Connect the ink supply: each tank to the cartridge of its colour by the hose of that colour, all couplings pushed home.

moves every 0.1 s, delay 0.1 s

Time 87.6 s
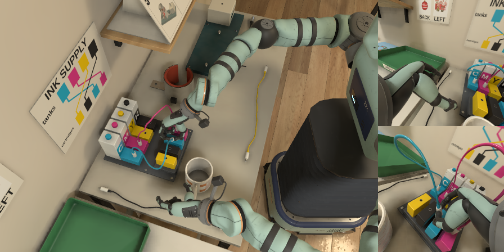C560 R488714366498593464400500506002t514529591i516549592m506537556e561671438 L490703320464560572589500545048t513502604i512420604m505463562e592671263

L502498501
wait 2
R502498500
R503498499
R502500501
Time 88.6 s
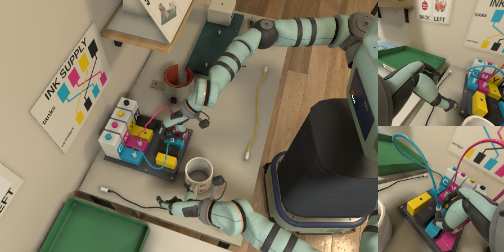C560 R488715366498593464400500506002t514529591i516549592m506537556e561671438 L490703320464560572589500545048t513502604i512420604m505463562e592671263

R502501503
R502501503
R502502504
R502501505t501504498i500496498
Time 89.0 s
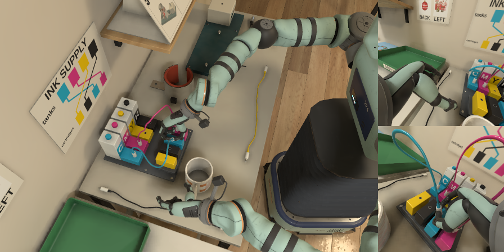C560 R488716367498593464400500506002t515529591i516549592m506537556e561672439 L490703320464560572589500545048t513502604i512420604m505463562e592671263

R502500505t500505498i500495498m500500499
R502499506t501506497i501494497m500500498
R501498506t500505498i501495498
R501498506i501496498m500501498
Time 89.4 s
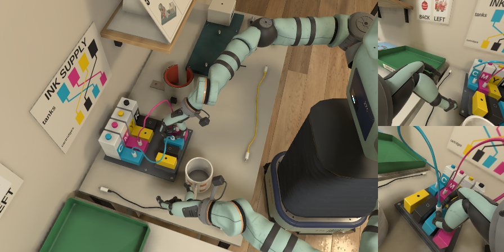C560 R488716369498593464400500507002t515529590i516549592m506537555e561672441 L490703320464560572589500545048t513502604i512420604m505463562e592671263

R501498505
Ri501495497
Ri501496498
Rt500503499i500498499
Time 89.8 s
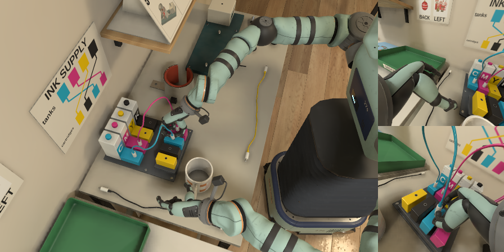C560 R488716370498593464400500506002t515529590i516549591m506538553e561672442 L490703320464560572589500545048t513502604i512420604m505463562e592671263

Rm500499501
Rm500499502
hold
hold
